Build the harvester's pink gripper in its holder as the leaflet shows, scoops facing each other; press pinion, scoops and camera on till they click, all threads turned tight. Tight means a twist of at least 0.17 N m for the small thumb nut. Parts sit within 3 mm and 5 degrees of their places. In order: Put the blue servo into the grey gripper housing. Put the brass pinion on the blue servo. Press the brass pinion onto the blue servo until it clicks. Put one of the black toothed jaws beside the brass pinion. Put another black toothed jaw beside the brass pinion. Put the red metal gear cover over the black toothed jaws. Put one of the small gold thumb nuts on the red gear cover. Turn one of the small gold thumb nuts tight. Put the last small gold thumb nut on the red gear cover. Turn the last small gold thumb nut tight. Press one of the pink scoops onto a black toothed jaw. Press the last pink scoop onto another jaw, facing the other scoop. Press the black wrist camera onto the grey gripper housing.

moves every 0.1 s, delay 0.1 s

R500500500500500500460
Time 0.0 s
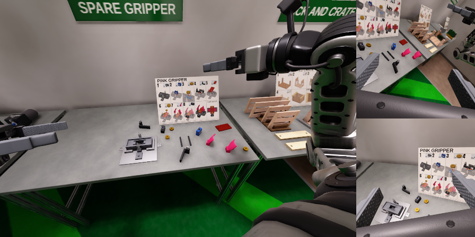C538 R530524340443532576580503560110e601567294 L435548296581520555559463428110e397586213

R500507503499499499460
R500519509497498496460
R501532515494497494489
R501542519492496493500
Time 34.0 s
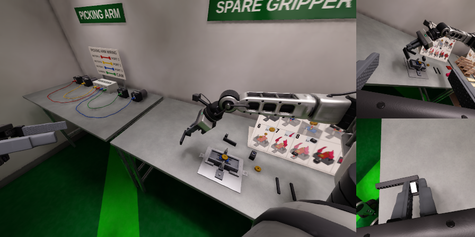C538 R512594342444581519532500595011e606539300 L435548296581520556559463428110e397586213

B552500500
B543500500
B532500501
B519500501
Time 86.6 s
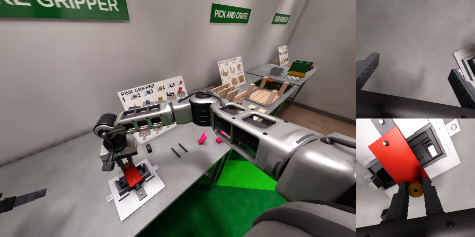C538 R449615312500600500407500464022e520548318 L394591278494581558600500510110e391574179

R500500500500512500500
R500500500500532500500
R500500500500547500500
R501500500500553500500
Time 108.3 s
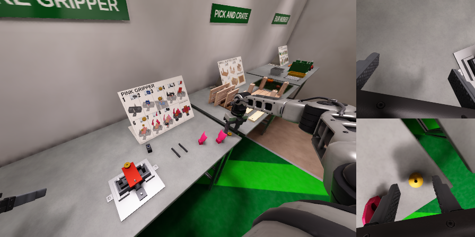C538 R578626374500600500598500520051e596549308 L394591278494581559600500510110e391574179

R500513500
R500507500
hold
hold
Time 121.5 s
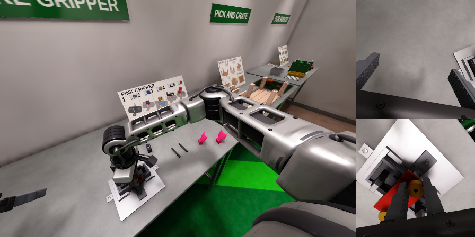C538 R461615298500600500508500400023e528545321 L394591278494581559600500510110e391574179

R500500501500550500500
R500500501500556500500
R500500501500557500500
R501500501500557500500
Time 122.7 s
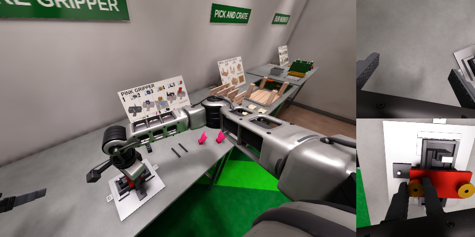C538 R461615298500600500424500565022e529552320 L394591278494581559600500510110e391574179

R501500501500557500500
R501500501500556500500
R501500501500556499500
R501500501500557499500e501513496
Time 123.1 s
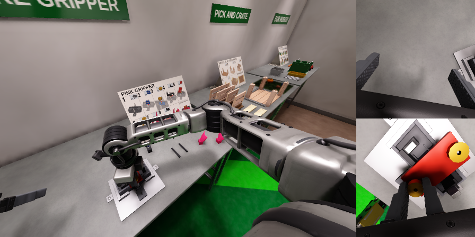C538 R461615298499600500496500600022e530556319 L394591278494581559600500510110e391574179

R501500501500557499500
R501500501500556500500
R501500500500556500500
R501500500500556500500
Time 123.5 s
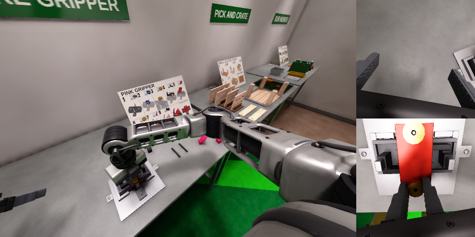C538 R461615298499600500571501571022e530561318 L394591278494581559600500510110e391574179

R501500500500556499500
R501500501500557499500
R501500501500557500500
R501500501500556500500
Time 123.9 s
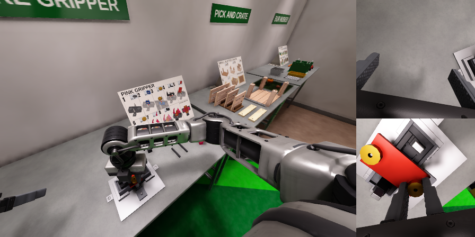C538 R461615298500600500600500496022e531566316 L394591278494581559600500510110e391574179

R501500501500556500500
R501500501500556499500
R501500501500544500500
R501500501500523500500
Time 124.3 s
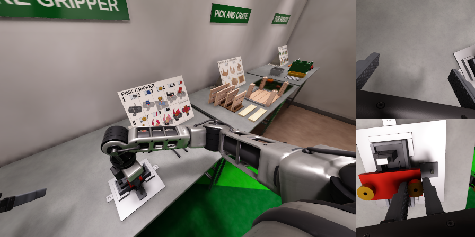C538 R461615298500600500567500425022e531571313 L394591278494581559600500510110e391574179

hold
hold
R501500501500500499510
R501500501500500499509
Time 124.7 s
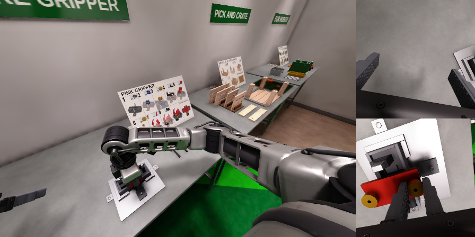C538 R461615298500600500557500418023e531572312 L394591278494581559600500510110e391574179

hold
hold
R500499499500496500500
R500500499500477501500
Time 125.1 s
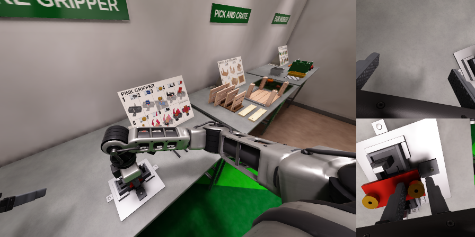C538 R461615298500600500558500418031e531572312 L394591278494581558600500510110e391574179

R500500500500456501500
R500500500500446500500
R500500500500444500500
R500500500500444500500
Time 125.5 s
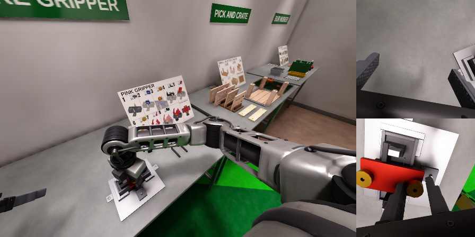C538 R461615298500600500595500468031e531569314 L394591278494581558600500510110e391574179

R500499501500444500500
R500500500500444500500
R500500500500444500500
R500500500500444500500
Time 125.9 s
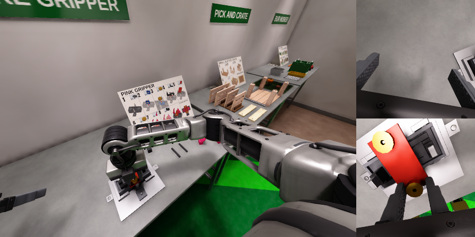C538 R461615298500600500588500548031e531563317 L394591278494581558600500510110e391574179

R500500500500444500500
R500500500499444500500
R500499500499444500500
R500500500500445501500
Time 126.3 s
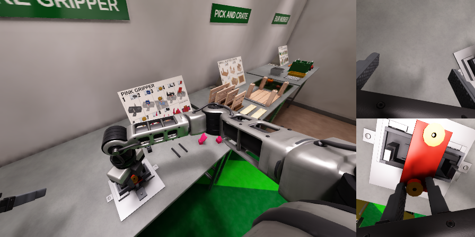C538 R461615298500600500515500599031e530557319 L394591278494581558600500510110e391574179

R500500500500444501500
R500500500500444500500
R500500500500444500500
R500500500500444500500
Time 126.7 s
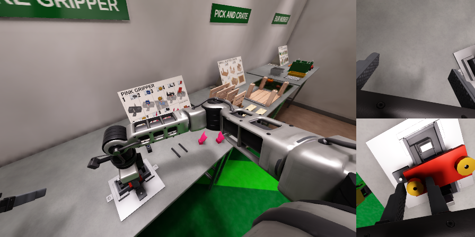C538 R461615298500600500446500584031e530554320 L394591278494581558600500510110e391574179

R500499500500444500500
R500500499500444500500
R500500500500444500500
R500500500500444500500
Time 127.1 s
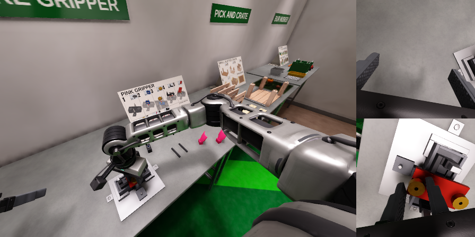C538 R461615298500600500402500518031e529551321 L394591278494581558600500510110e391574179

R499500500500444500500
R500500500500444500500
R500500500500444500500
R500500500500444500500
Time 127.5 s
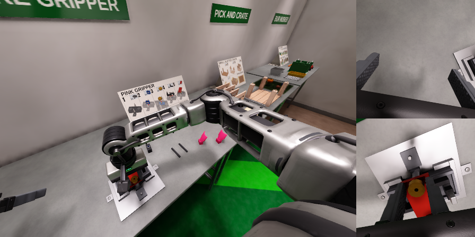C538 R461615298500600500420500440031e528548321 L394591278494581558600500510110e391574179

R500500500500444500500
R500500500500445500500
R500500500500448500500
R500500500500467500500
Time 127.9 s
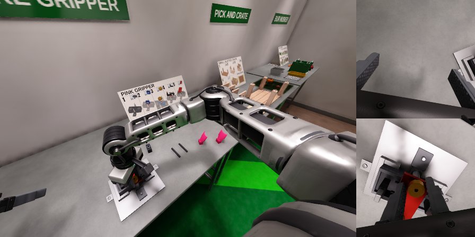C538 R461615298500600500489500401031e528545321 L394591278494581558600500510110e391574179

R500500500500488500500
R500500500500498500500
R500500500500500500484
hold
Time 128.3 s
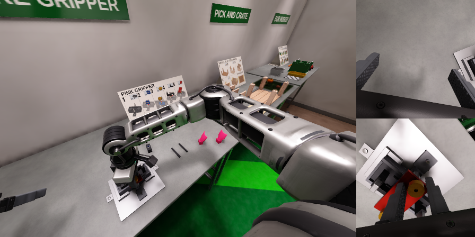C538 R461615298500600500509500400031e528544321 L394591278494581558600500510110e391574179

hold
hold
R500500501500504500500
R500500501500523500491
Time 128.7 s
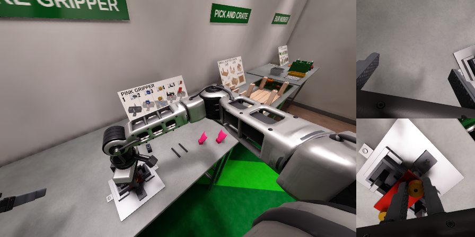C538 R461615298500600500508500400024e528544321 L394591278494581558600500510110e391574179

R500500501500544500500
R500500501500554500500
R500500501500555500500
R500500501500556500500
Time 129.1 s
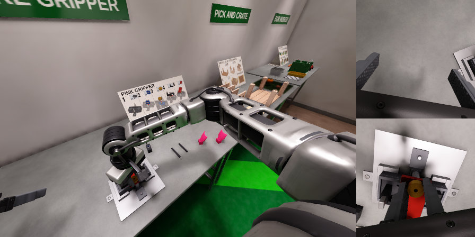C538 R461615298500600500449500414024e528546321 L394591278494581559600500510110e391574179

R501500501500556500500
R501500501500556500500
R501500501500556500500
R501500502500556500500
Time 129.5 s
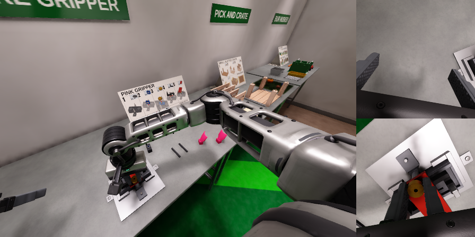C538 R461615298500600500402500479024e529548321 L394591278494581559600500510110e391574179

R501500502500556500500
R501500502500557499500
R501500501500557499500
R501500500500556500500
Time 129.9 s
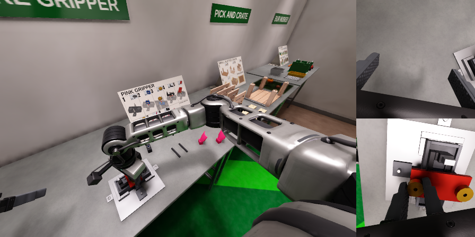C538 R461615298500600500418500558023e529551320 L394591278494581558600500510110e391574179

R501500500500556500500
R501500500500556500500
R501500501500556500500
R501500501500556500500
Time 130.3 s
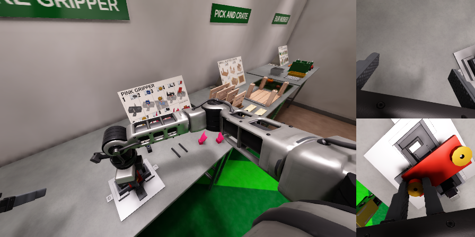C538 R461615298500600500487500599022e530555320 L394591278494581559600500510110e391574179

R501500501500556499500
R501500501500556499500
R501500501500556499500e501514495
R501500501500556500500
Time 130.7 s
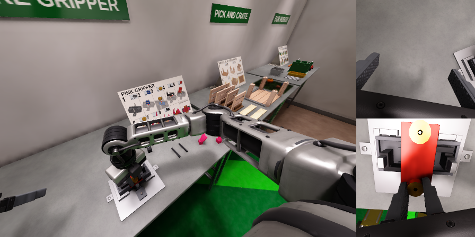C538 R461615298500600500563500577022e530559319 L394591278494581559600500510110e391574179

R501500501500556500500
R501500501500556499500
R501500501500556499500
R501500501500556499500
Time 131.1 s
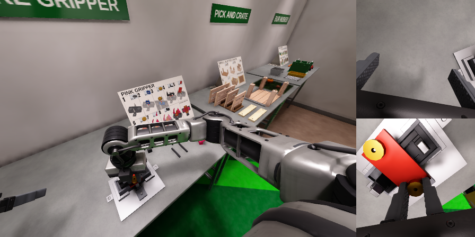C538 R461615298500600500600500496022e531566316 L394591278494581559600500510110e391574179

R501500501500556500500
R501500501500556500500
R501500501500553499500
R501500501500534499500
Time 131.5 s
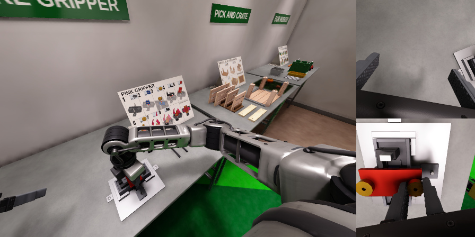C538 R461615298499600500573500431022e531570314 L394591278494581558600500510110e391574179

hold
hold
hold
R501500501500500500510
R501500501500500500509
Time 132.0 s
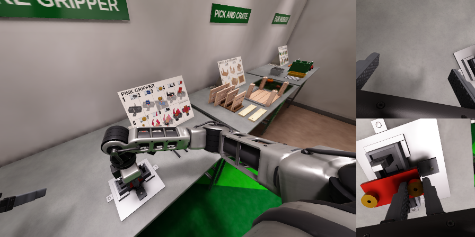C538 R461615298500600500557500418022e531572312 L394591278494581559600500510110e391574179

R501500500
hold
R500500499500487499500
R500500500500465500500
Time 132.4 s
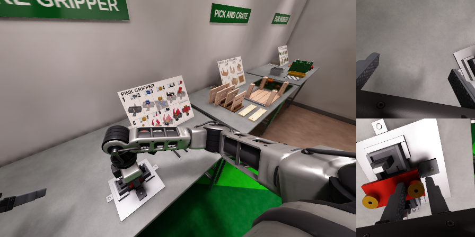C538 R461615298499600500557500418031e531572312 L394591278494581558600500510110e391574179

R499499500500450500500
R500499500500445500500
R500500500500444500500
R500500500500444500500
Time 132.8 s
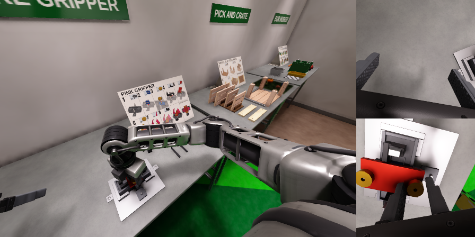C538 R461615298500600500595500468031e531567315 L394591278494581558600500510110e391574179

R500500500500444500500
R500500500500444501500
R500500500500444501500
R500500500500444500500
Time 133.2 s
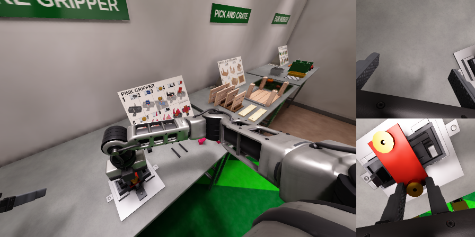C538 R461615298500600500588500548031e530562317 L394591278494581558600500510110e391574179

R500500500500444500500
R500500500500444500500
R500499500500444500500
R500499500500444500500
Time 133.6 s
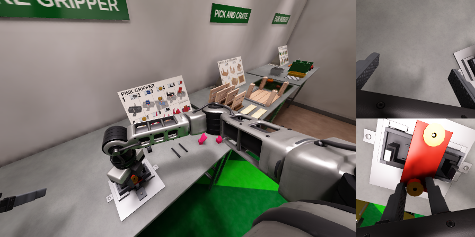C538 R461615298500600500525500597031e530557319 L394591278494581558600500510110e391574179

R500500500500444500500
R500500500500445500500
R500500500499445500500
R500500500500444500500
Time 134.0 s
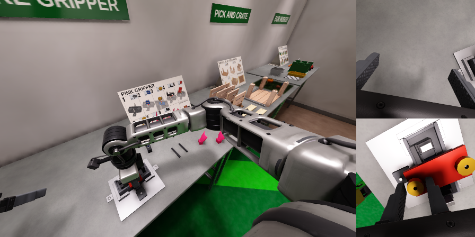C538 R461615298500600500446500584031e529553320 L394591278494581558600500510110e391574179

R500500500500444500500
R500500500500444500500
R500500500500444500500
R500500500500444500500
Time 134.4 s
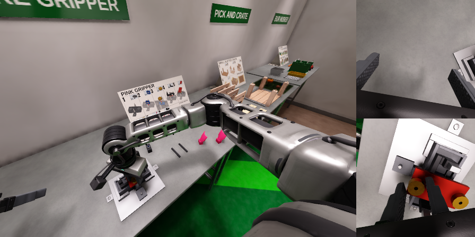C538 R461615298500600500402500518031e529550321 L394591278494581558600500510110e391574179

R500499500500444500500
R500500500500444500500
R500500500500444500500
R500500500500444500500
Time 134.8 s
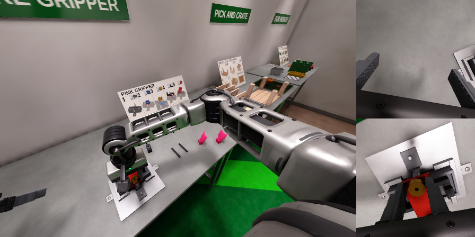C538 R461615298500600500420500440031e528547321 L394591278494581558600500510110e391574179

R500500500500444500500
R500500500500444500500
R500500500500456500500
R500500500500478500500
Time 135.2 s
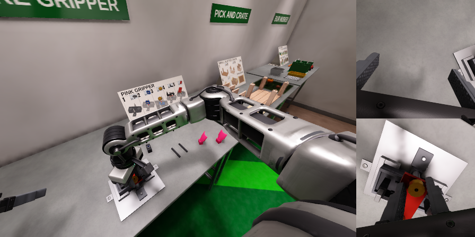C538 R461615298500600500490500401031e528545321 L394591278494581558600500510110e391574179

hold
hold
R500500500500501500484
hold
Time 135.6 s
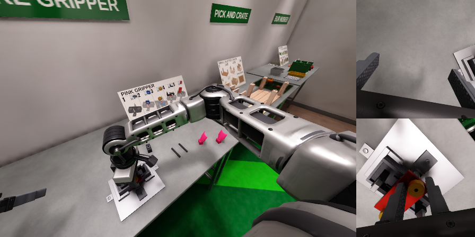C538 R461615298500600500509500400031e528544321 L394591278494581558600500510110e391574179

R500500500500500500500
hold
R500500500500512500500
R500500500500534500500
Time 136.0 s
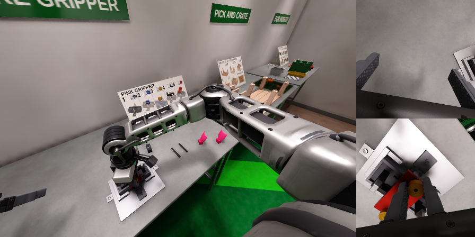C538 R461615298500600500507500400024e528544321 L394591278494581558600500510110e391574179

R500500500500550500500
R500500501500555500500
R500500501500556500500
R500500501500556500500
